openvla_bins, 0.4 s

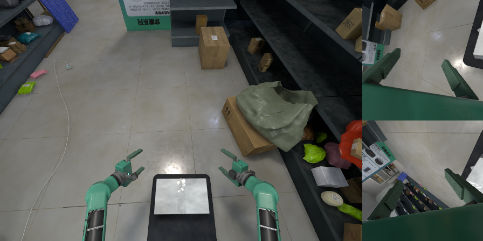R 224 214 745, -43 -29 86, 0 95 32, 104. L -218 215 745, 42 -29 86, 0 95 32, 104. Base. Head 0 58. Camera 1220, 0 -53 -85

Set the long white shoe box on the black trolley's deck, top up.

129 103 115 128 128 128 254 126 103 115 128 128 128 255 128 128 128 128 128
